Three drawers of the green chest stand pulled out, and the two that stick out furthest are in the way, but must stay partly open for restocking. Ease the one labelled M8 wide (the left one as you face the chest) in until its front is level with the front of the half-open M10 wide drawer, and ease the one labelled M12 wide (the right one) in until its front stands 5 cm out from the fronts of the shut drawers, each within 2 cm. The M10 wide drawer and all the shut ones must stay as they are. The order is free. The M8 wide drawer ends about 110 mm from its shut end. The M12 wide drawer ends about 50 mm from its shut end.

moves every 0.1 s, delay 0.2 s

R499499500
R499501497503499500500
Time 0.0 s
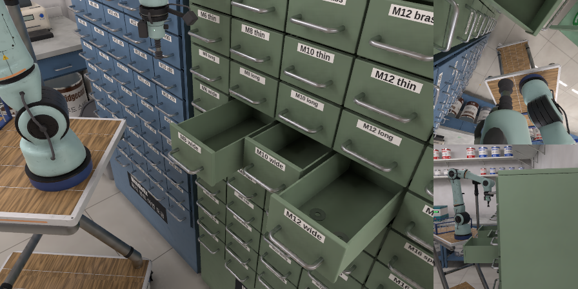C536 R463586460500600500493500400040e375512434

R500504492507497500500
R500507487511495500500
R500510482514493500500
R500511479516493499500
R501512478517494499500
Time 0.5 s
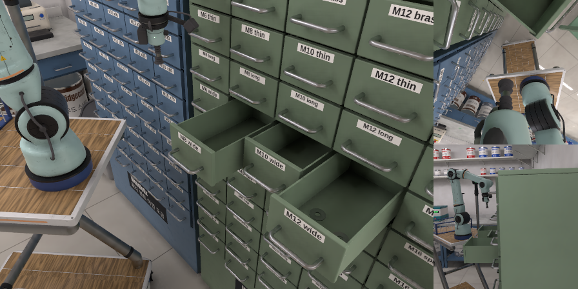C536 R463588456499599513499513401040e375513434

R501512478517495499500
R501513477518496499500
R501514476518497499500
R503515474518498498500
R503515473517499497500
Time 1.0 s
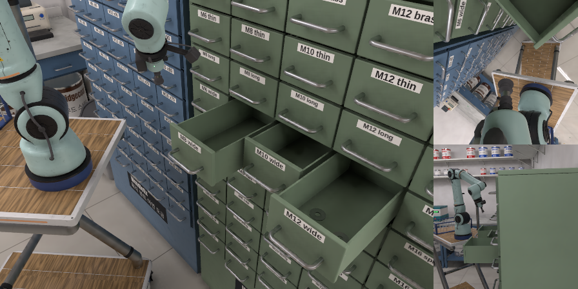C536 R464596443499590544509544411040e379512432

R503516473517500497500
R503517472517501496500
R504518470517503495500
R505518469516505493500
R507519470515506492500
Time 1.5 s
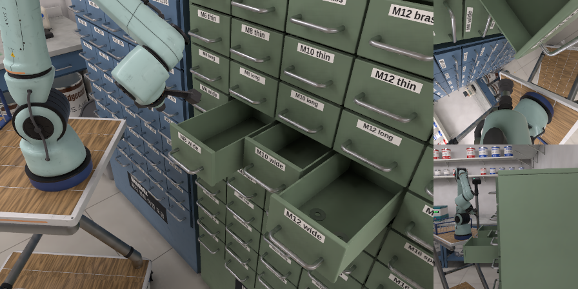C536 R466605428505570571512570430040e402512436

R507519471514507491500
R508520472512508490500
R509519473510509489500
R511519475509509488500
R514518479508509487500
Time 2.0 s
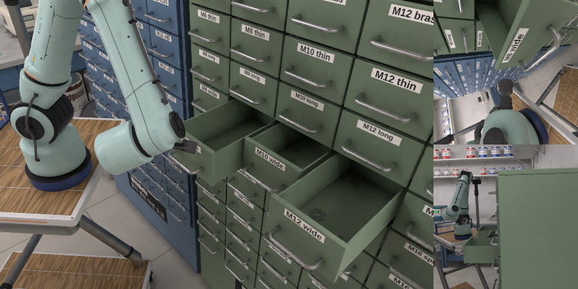C536 R470616411525547585517584449040e433522428

R518517484507510486500
R520514493505510486500e519519481
R522509501504510486500e514514489
R519505507502509487500
R513502508501507490500
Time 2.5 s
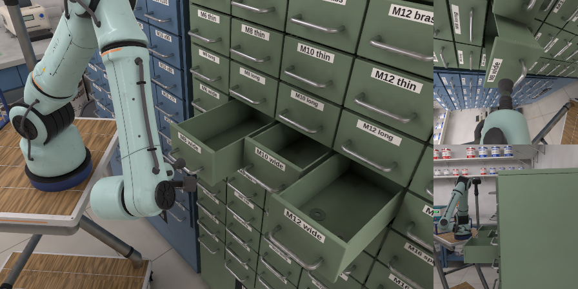C536 R480626402550526583531584455040e449535412

R506499507501504495500
R502499503
R499499501
hold
hold
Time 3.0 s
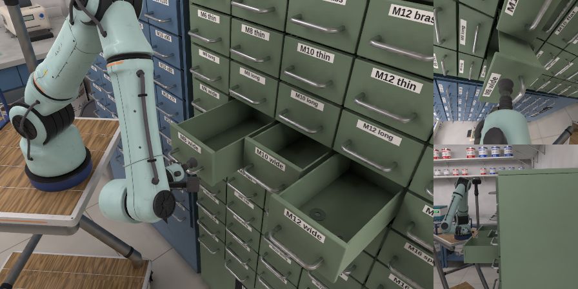C536 R486627405559518579537581454040e451538410

hold
hold
R498498502500500499500
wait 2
R499499502
R501499504
R505499506
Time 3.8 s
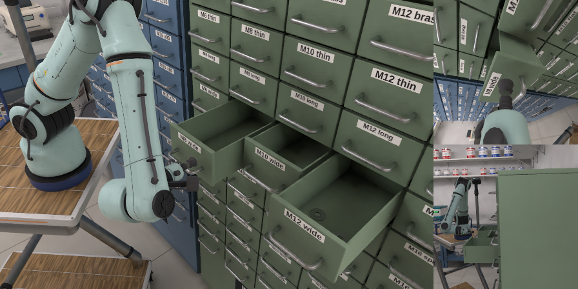C536 R485627405559517579537581454040e451537410

R509499510
R512500513
R512500513
R512500513
R515499515
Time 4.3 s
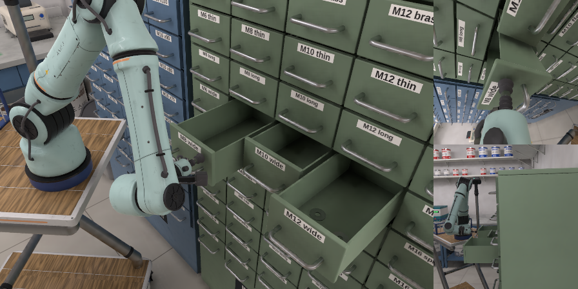C536 R490627410559517579537581454040e451537413

R519499518
R521498521
R522498522
R523498522
R522499521
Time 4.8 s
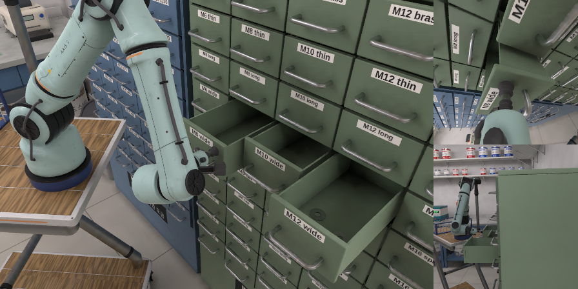C536 R500627418559517579537581454040e453537417

R519499518e505501513
R515498515
R510498511
R506499507
R503499504
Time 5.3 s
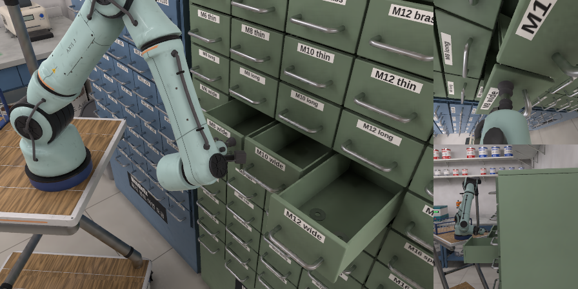C536 R510627427560517579537581454040e455537423

hold
hold
R495498497
R490498491499500498500
R483499481499501497500
R478499470499502496500
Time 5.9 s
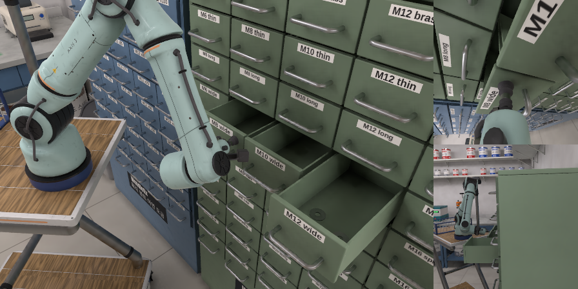C536 R511627427560517579537581454040e455537424

R478499460499502495500
R482499454498502495500
R488499450498503495500e503511475
R494499449498503494500e500512469
R500499450499502494500e495512462
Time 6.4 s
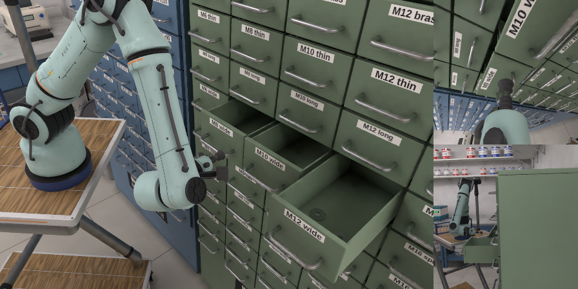C536 R501627409563514576542576451040e454539413

R505498450499502495500e490511460
R510499451498503495500e493514465
R514499452498503494500e494516467
R519499454499503494500e495518467
R523498455499503495500
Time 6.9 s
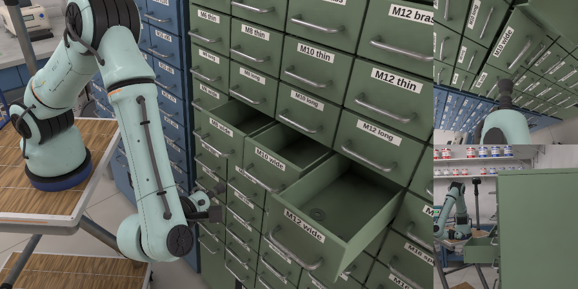C536 R502627381568510573547570446040e452546395

R527498458498503495500
R531499462498503494500
R537499468498503494500
R541498475499503494500
R540498487499503495500
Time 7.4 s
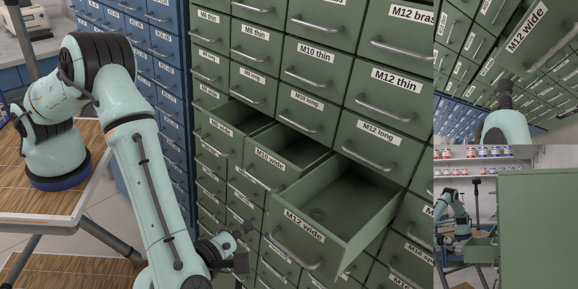C536 R516627356572505569551563442040e452558380

R535499497499503496500
R526498504499502497500
R515498506
R506499505
R501499502500501500500
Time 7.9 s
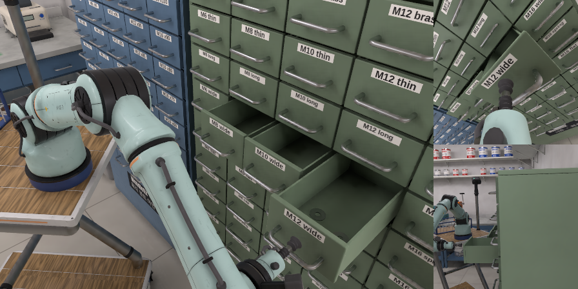C536 R535627349575500566554558439040e457570375

hold
hold
R502498504
R506498507
R510498511e507501507
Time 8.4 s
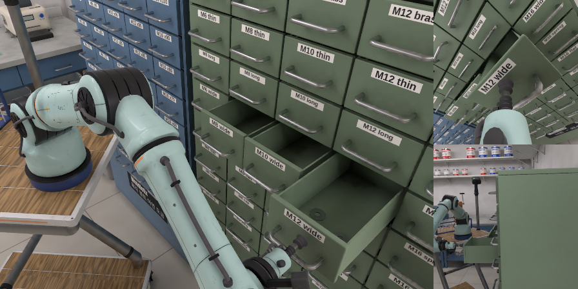C536 R537627350575500566554558438040e457570376

R512499513e508501509
R515499516
R517498517
R522498522
R526498525
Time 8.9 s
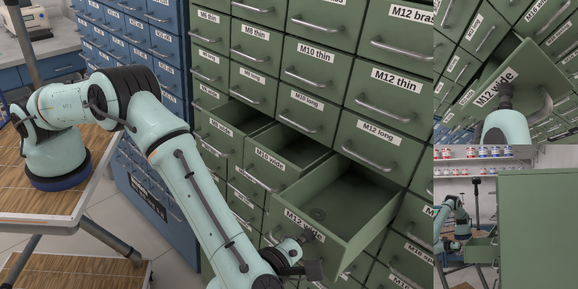C536 R544627355576500565553558438040e460570379

R527498527
R527498527
R527498526
R527498526
R526498526
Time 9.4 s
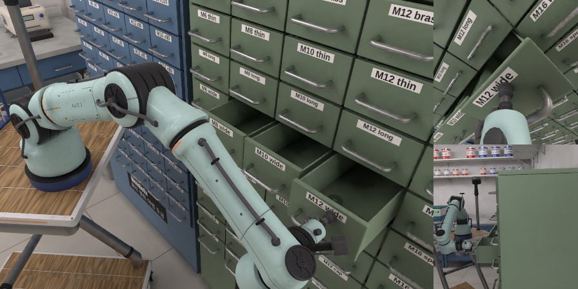C536 R557627367575500566553558438040e465572385

R525498526
R522498523
R518498520
R513498514
R508498511
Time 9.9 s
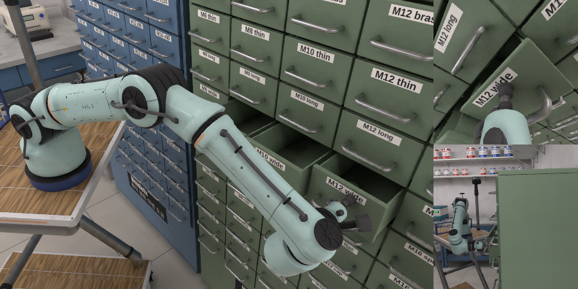C536 R570627378575500566553558438040e471575390

R504498507
hold
hold
R497498500e501499502
R491498495e499497500
R482498487
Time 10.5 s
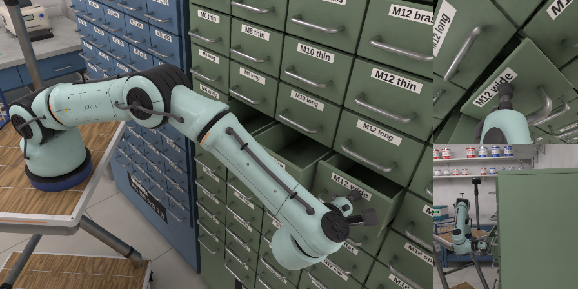C536 R573627380575500566553558438040e472576392

R473498478
R466498471
R463498470
R467499473
R473499478
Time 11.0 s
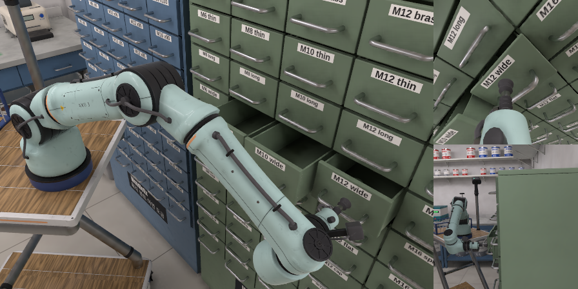C536 R562627371576500565553558438040e468573387

R481498485
R488498491
R494499497
hold
hold
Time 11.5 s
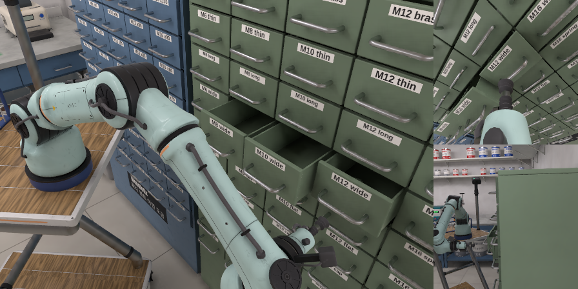C536 R549627360576500565553558438040e462570381

hold
R499498501
hold
hold
hold
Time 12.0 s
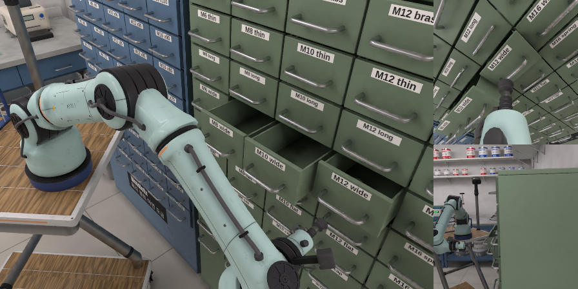C536 R549627359575500566553558438040e462571381

hold
hold
hold
hold
hold
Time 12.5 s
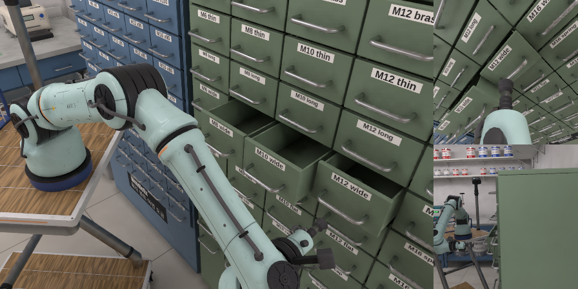C536 R549627359575500566554558438040e462571381

done
